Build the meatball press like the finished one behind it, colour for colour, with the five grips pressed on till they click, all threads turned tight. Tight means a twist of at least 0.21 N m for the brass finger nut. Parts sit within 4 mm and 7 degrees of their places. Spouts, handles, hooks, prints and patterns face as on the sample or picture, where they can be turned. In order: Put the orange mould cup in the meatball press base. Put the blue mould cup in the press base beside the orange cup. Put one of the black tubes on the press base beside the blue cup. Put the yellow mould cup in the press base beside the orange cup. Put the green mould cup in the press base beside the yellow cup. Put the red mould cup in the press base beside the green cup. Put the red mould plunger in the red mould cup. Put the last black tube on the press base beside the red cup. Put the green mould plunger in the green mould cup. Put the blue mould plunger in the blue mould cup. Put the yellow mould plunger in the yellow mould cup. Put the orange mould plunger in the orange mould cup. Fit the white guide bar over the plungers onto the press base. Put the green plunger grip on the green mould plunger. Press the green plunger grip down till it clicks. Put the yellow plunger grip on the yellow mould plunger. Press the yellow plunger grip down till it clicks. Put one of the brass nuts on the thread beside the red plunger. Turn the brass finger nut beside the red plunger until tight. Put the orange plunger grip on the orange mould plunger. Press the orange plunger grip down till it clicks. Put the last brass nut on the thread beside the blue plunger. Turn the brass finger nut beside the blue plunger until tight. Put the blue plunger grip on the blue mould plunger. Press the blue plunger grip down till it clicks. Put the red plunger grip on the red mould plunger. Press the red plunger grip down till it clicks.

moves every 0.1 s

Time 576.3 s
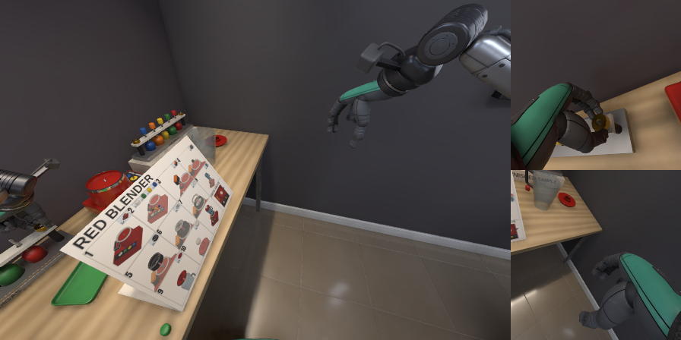C539 R561551344500600500474500597063t515507625i524585625m506585625r490540566l478539559e622539266 L342616320500600500600500492023t516473624i523435625m506436625r490458557l478460552e386574235 E500536

L499499500501529500500r500499499l500499499
L498499499501529501500
L498499499501529501500
L499499500500529500500e498495482
L499499500500529500500
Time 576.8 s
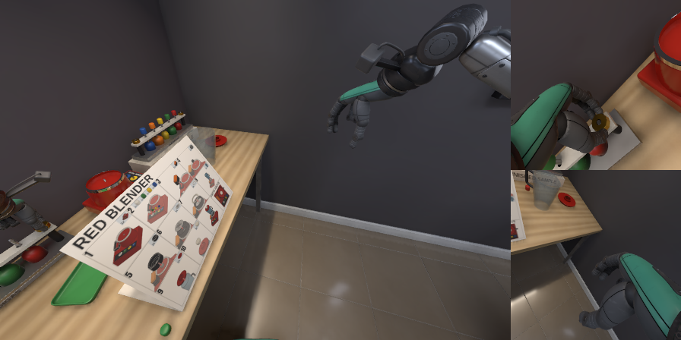C539 R561551344500600500474500597063t515507625i524585625m506585625r490540566l478539559e622539266 L342616320500600500584500445023t516473624i523435625m506435625r490458556l478459551e385572224 E500536

L498499500501529500500
L499499499501529500500
L499499499501530500500
L499499500500530501500
L499499500501530501500
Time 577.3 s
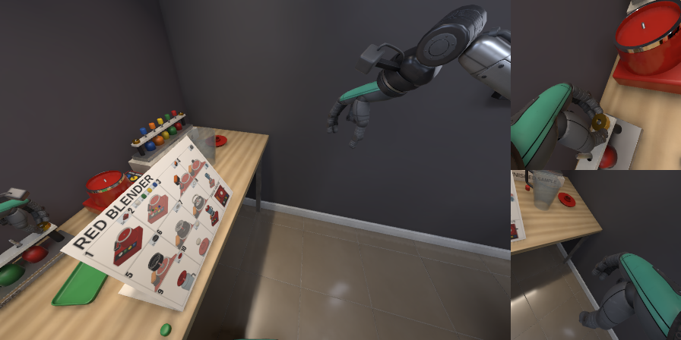C539 R561551344500600500474500597063t515507625i524585625m506585625r490540566l478539559e622539266 L342616320500600500551500414023t516472624i523434625m506435625r490458556l478459551e384570220 E500536

L499499500501530500500
L499499500501529500500
L499499500500529500500
L499500500500526500500
L500500500500521500500t499485496
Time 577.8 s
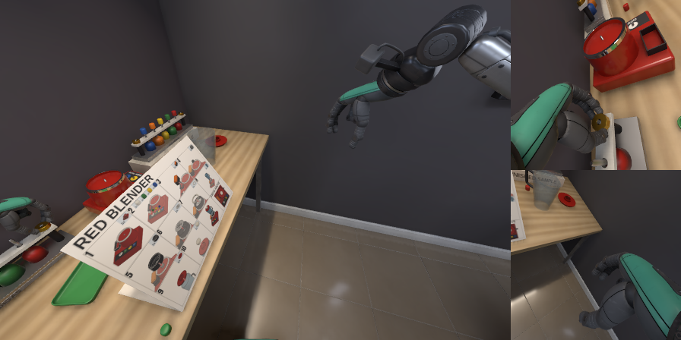C539 R561551344500600500474500597063t515507625i524585625m506585625r490540566l478539559e622539266 L342616321500600500500500400023t516472624i523434625m506435625r490458556l478459551e383568225 E500536

L500500500501513500500t499493498i500504499m500503499
Lt501500500i500499500m500499500
L499500499500497500500t500501500
L500499499500490500500t500501500i500498500m500498500
L500498500500483500500t500502500i500498500m500498500e499499487
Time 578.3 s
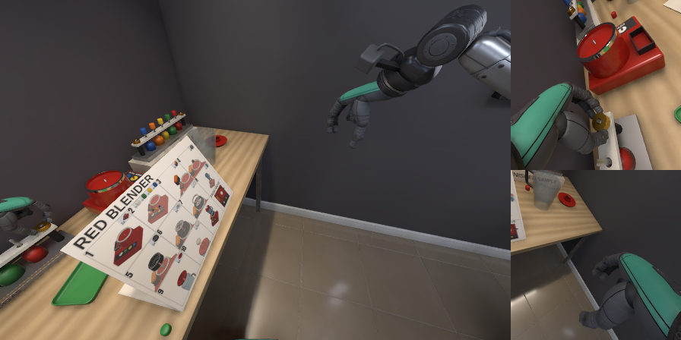C539 R561551344500600500474500597063t515507625i524585625m506585625r490540566l478539559e622539266 L342616320500600500492500400026t516474624i524432626m507434625r490458556l478459551e383568226 E500536

L500497500500477499500t500503500i500497500m500497500
L500497500500473499500t500505500i500496500m500495500r500501504l501502502
L500499500500471500500t499503500l501502505
L500500500500471500500r500503504l501502505
L500500500500471500500r500501505
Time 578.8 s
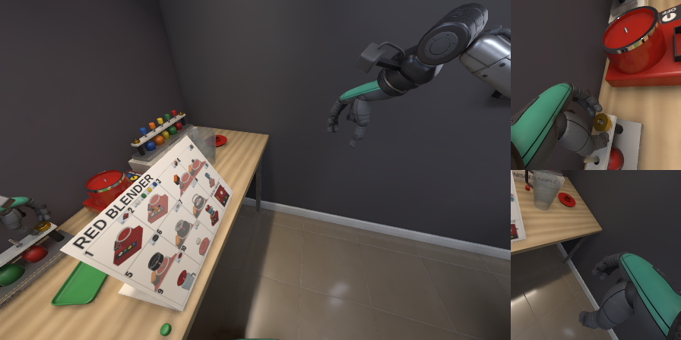C539 R561551344500600500474500597063t515507625i524585625m506585625r490540566l478539559e622539266 L342615320500600500533500406035t515479624i524428625m507428625r490459560l479461555e383568220 E500536

L500500500500470499500l500500502
L500500500500470500500r500499503l500500502
L500499500500470500500r500500502
L500500500500471500500r500500502l500500502
L500499501500471499500e498496514
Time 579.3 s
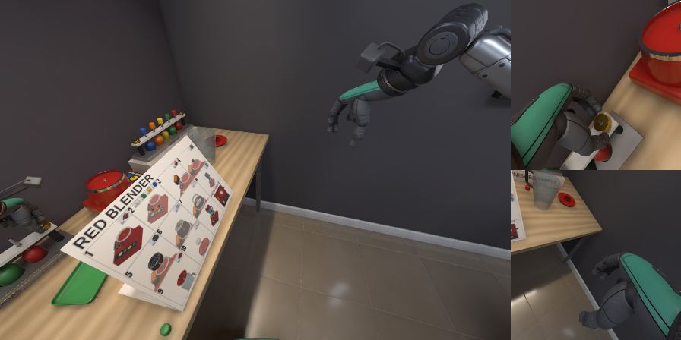C539 R561551344500600500474500597063t515507625i524585625m506585625r490540566l478539559e622539266 L342615320500600501578501438036t515479624i524428625m507428625r490460565l479461558e384569222 E500536

L500500501500471499500
L500499500499471500500
L501500500499472500500
L501499500500472500500
L501500500500472499500
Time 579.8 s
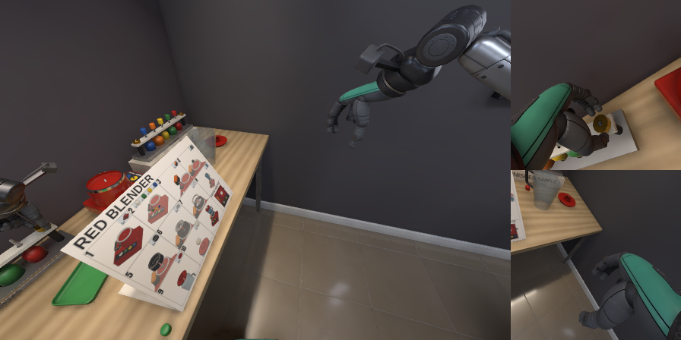C539 R561551344500600500474500597063t515507625i524585625m506585625r490540566l478539559e622539266 L342615320500600500598500482036t515479624i524428625m507428625r490460566l478461559e384569231 E500536

L501499500500471499500
L500499500500469499500
L500500500499466499500
L500501500499464499500
L501501501499467500500
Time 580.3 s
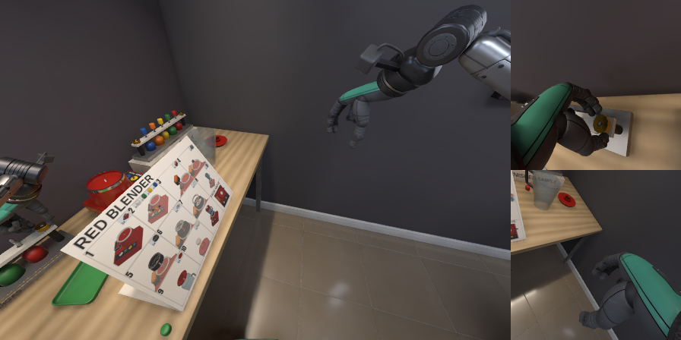C539 R561551344500600500474500597063t515507625i524585625m506585625r490540566l478539559e622539266 L342615320501600500593499537036t515479624i524428625m507428625r490460566l478461559e389573248 E500536

L502502501500474500500
L501501500500483500500
hold
hold
hold
